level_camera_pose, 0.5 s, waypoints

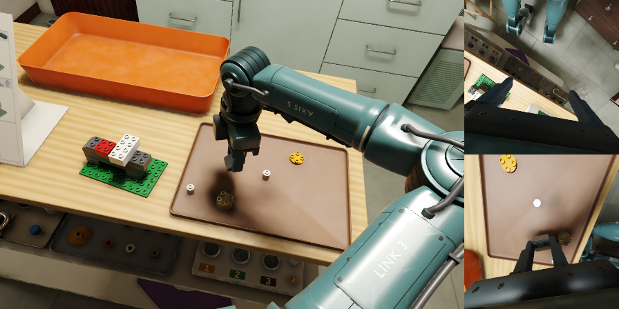R 41 509 404, 0 100 1, 21 0 -98, 30. L -368 372 208, 0 100 0, -98 0 -19, 110. Base. Camera 589, 5 78 63, 100 -7 0
R510627351500600501521500402030 L408593302500600500402500481110 B500500500

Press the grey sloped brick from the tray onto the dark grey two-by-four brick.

R501622351500600500573500431000
